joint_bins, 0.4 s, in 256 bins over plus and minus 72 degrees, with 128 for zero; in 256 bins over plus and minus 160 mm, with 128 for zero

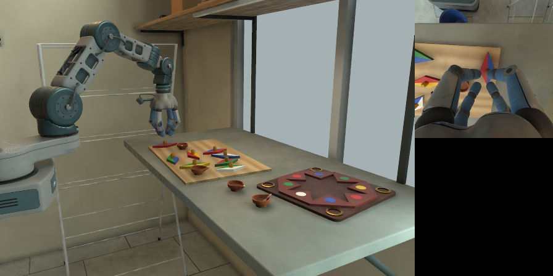R joints -31 2 33 84 1 63 -19, 593 302 74, 0 0 -100, 67 74 0, 23, tips 0 -21 157, 22 0 158, 0 21 157, -21 0 157. Torso joints 584. Base. Camera 213 -996 368, 39 89 -23, 91 -40 -2

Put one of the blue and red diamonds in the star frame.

127 127 132 127 129 126 130 38 128 128 128 128 128 128 128 128 128 128 128 128 128 128 128 128
